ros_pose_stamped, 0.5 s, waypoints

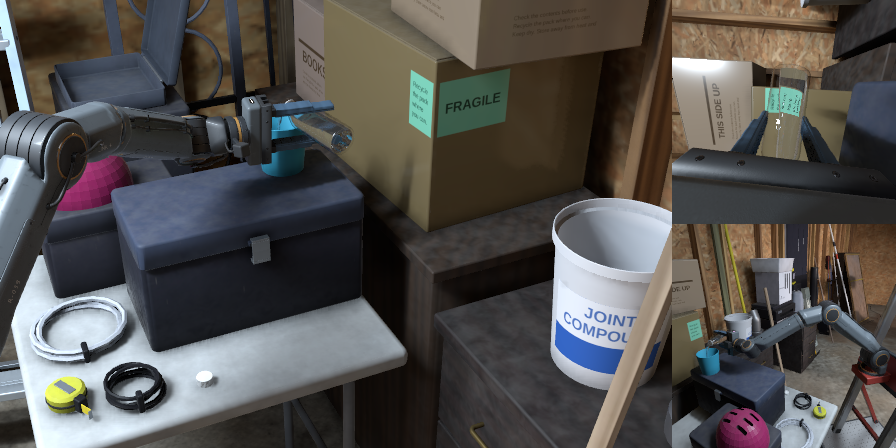R 956 -218 1137, 65 -76 -2, 6 8 -100, 59. Camera -519 -808 1854, 80 31 -51, 36 -93 -1
pose: {position: {x: 0.9563, y: -0.2175, z: 1.1372}, orientation: {x: -0.218, y: 0.681, z: -0.643, w: 0.274}}
gripper: {position: 0.0586}

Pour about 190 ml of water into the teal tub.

pose: {position: {x: 0.9557, y: -0.2178, z: 1.1413}, orientation: {x: -0.226, y: 0.675, z: -0.650, w: 0.267}}
gripper: {position: 0.0521}
